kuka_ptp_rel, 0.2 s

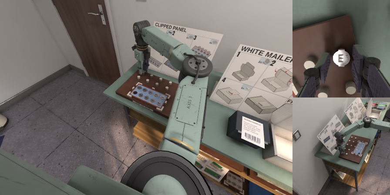R joints 8 99 -90 65 -82 95 -8, 805 267 55, -1 0 -100, 91 -42 -1, 34. Torso joints 592. Base. Camera 228 27 517, 60 23 -77, 35 -94 0

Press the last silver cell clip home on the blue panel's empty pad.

PTP_REL {A1 0.13, A2 -0.05, A3 -0.03, A4 0.43, A5 -0.16, A6 -0.29, A7 0.27}
